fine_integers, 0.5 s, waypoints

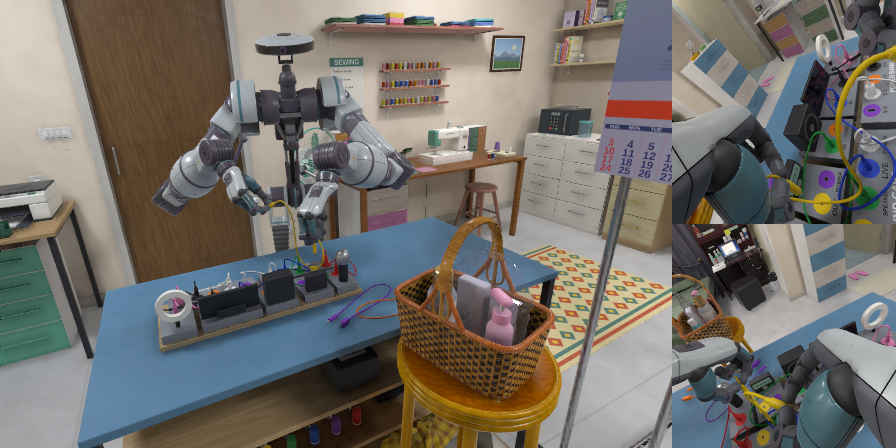R 709 -127 233, 8 74 -67, 93 -29 -21, 0, tips 25 45 133, 27 70 135, 9 56 79. L 818 -7 156, 3 5 -100, -83 56 0, 0, tips 24 -50 134, 27 -71 136, 9 -54 85. Base. Camera 1792 -116 576, -92 16 -35, 19 98 -4
70873,-12743,23298,-20106,-13380,-6857,0,2467,4530,13254,2744,6959,13530,891,5573,7872,81761,-719,15607,-14472,27315,497,0,2423,-5023,13361,2743,-7065,13625,893,-5434,8496,0,0,0

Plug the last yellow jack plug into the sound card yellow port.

71378,-15650,18914,-19781,-12464,-7685,0,2527,4988,13060,2826,6475,13278,888,5594,7929,81889,-959,10572,-14267,27281,438,0,2463,-5392,13187,2774,-6606,13437,891,-5434,8485,-3,-2,0
